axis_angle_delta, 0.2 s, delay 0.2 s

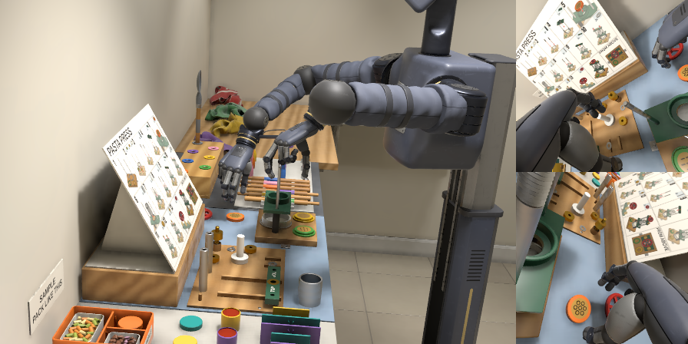R 514 -158 876, 5 -3 -100, 56 83 0, 66, tips 15 7 125, 23 88 125, 6 87 125, -10 40 66, -21 39 60. L 409 39 1006, -1 13 -99, -100 -4 0, 72, tips 15 -3 125, 24 -90 125, 6 -90 125, -10 -41 65, -22 -40 58. Base. Camera 717 1595 1521, -14 -94 -31, -99 13 6

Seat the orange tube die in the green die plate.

right position: 0.0 0.3 -2.4; rotation: -0.45 -0.84 0.30 3.2; gripper: 6.6; thumb: 0.0 0.0 0.0; index: 0.0 0.0 0.0; middle: 0.0 0.0 0.0; ring: 0.0 0.0 -0.1; little: 0.1 0.0 -0.1
left position: -0.4 9.1 -3.6; rotation: 0.08 -0.05 1.00 6.1; thumb: 0.0 0.0 0.0; middle: 0.0 -0.1 0.0; ring: 0.0 0.0 0.0; little: 0.1 0.1 0.2
base: 0.0 0.0 0.0
